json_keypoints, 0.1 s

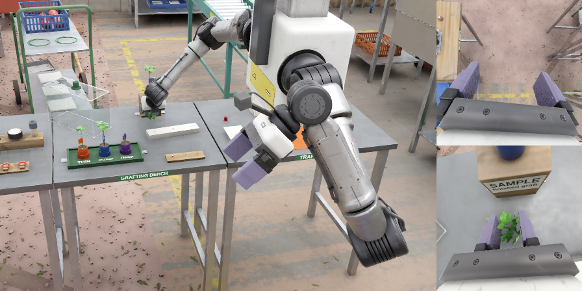R 326 -678 63, 7 -64 -76, -99 -11 0, 33. L 301 482 527, 70 -1 -71, -9 -99 -7, 94. Camera 547 1211 1020, -23 -83 -51, -97 24 5
{"right": {"points": [317.9, -601.5, 155.2, 352.2, -675.6, 63.4, 299.5, -681.3, 63.6]}, "left": {"points": [216.6, 483.2, 612.9, 295.4, 425.0, 523.3, 306.0, 538.2, 531.5]}}

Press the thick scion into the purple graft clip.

{"right": {"points": [322.5, -581.2, 161.8, 372.6, -645.2, 70.0, 325.4, -662.6, 70.2]}, "left": {"points": [216.6, 483.4, 613.0, 295.4, 425.1, 523.4, 306.1, 538.3, 531.6]}}
